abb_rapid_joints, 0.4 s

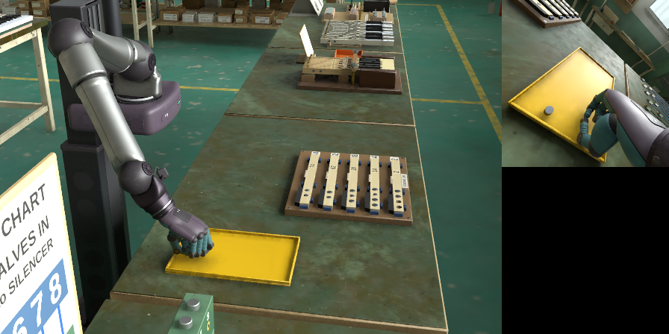R joints 94 68 34 85 12 26 -93, 340 -456 825, 0 0 -100, 100 2 0, 2, tips 18 33 106, 18 57 108, 7 44 69, -10 40 61, -21 39 55. Torso joints 738. Base. Camera 697 -1621 1621, -17 89 -42, 98 18 0
MoveAbsJ [93.8,67.5,34.4,85.2,11.8,26.2,-92.5], vmax, fine, tool0;
g_MoveTo 2.1;
Set_thumb [17.7,33.4,106.3];
Set_index [18.3,57.4,108.0];
Set_middle [6.7,43.6,69.5];
Set_ring [-9.7,40.1,61.4];
Set_little [-21.0,39.5,55.5];
Set_torso [738.4];
Set_base [0.0,0.0,0.0];

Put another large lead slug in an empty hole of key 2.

MoveAbsJ [91.0,61.1,34.9,88.4,13.1,26.3,-87.8], vmax, fine, tool0;
g_MoveTo 0.0;
Set_thumb [17.6,38.8,103.3];
Set_index [19.4,50.2,104.0];
Set_middle [6.7,43.6,65.1];
Set_ring [-9.7,40.6,58.2];
Set_little [-21.0,39.9,53.2];
